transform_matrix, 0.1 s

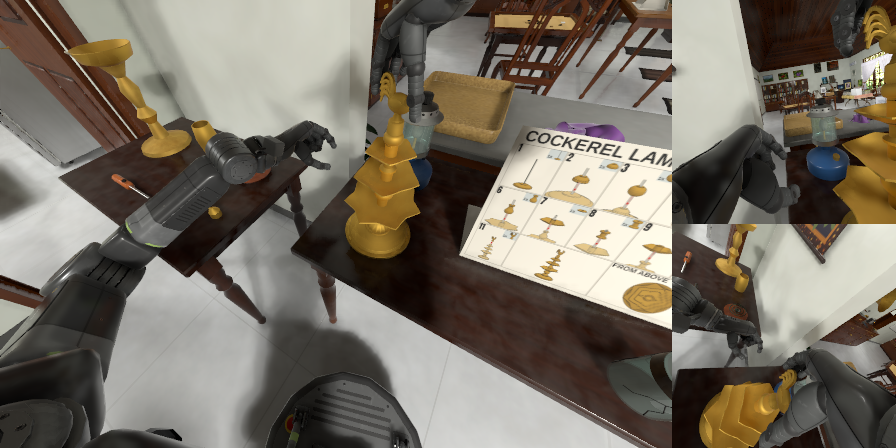R 545 11 349, 0 -1 -100, 84 54 -1, 92, tips 15 -7 125, 22 100 125, 4 100 125, -12 101 121, -28 100 105. L 621 144 183, 34 -61 -71, -86 9 -50, 24, tips 15 -19 125, 15 -74 126, 6 -43 74, -10 -41 66, -21 -39 59. Base. Camera 169 19 500, 60 16 -78, 21 -98 -4
right matrix: -0.543 0.840 -0.003 0.545 0.840 0.543 -0.007 0.011 -0.004 -0.006 -1.000 0.349; gripper: 0.092; thumb: 0.015 -0.007 0.125; index: 0.022 0.100 0.125; middle: 0.004 0.100 0.125; ring: -0.012 0.101 0.121; little: -0.028 0.100 0.105
left matrix: -0.372 -0.862 0.344 0.621 -0.784 0.094 -0.613 0.144 0.497 -0.498 -0.711 0.183; gripper: 0.024; thumb: 0.015 -0.019 0.125; index: 0.015 -0.074 0.126; middle: 0.006 -0.043 0.074; ring: -0.010 -0.041 0.066; little: -0.021 -0.039 0.059
base: 0.000 0.000 0.000

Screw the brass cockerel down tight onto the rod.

right matrix: -0.811 0.585 -0.004 0.543 0.585 0.811 -0.004 0.008 0.001 -0.005 -1.000 0.349; index: 0.021 0.100 0.125; middle: 0.004 0.101 0.125; ring: -0.012 0.102 0.121; little: -0.027 0.100 0.104
left index: 0.015 -0.073 0.126; middle: 0.007 -0.044 0.073
